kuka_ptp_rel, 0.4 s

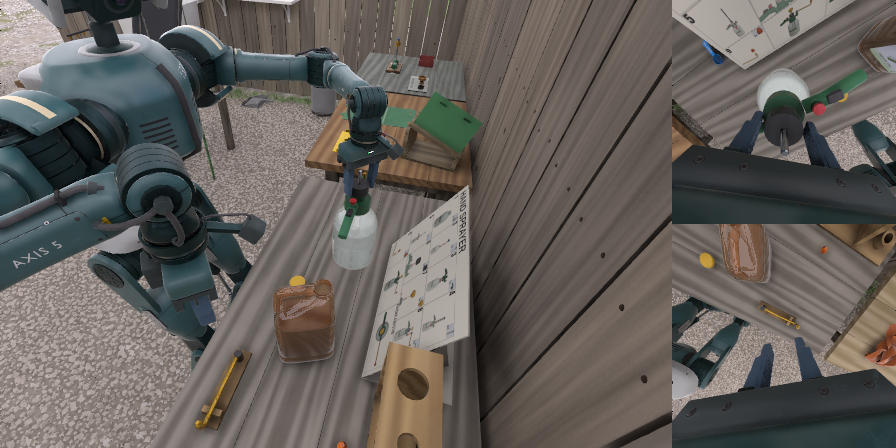R joints 105 76 -88 119 102 -103 5, 360 -333 338, -1 0 -100, 64 -77 -1, 31. L joints 86 29 -82 89 -93 96 -164, 498 115 256, -1 -1 -100, -69 -73 1, 57. Torso joints 437. Base. Camera 594 -553 746, -16 72 -68, 97 25 3

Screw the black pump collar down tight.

L: PTP_REL {A1 -0.59, A2 0.02, A3 0.82, A4 0.13, A5 -0.58, A6 0.37, A7 38.75}
